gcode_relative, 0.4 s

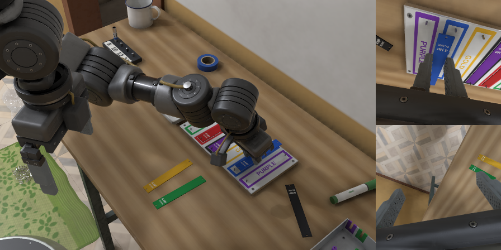R 457 8 274, 0 0 -100, 0 100 0, 110. L 720 273 48, 21 27 -94, -79 61 0, 19. Camera 734 -327 746, -18 67 -72, 97 26 0

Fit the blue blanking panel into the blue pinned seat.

T2 G91 G1 X-6.6 Y5.1 Z-3.6 A0.0 B0.0 C0.0 S0.0
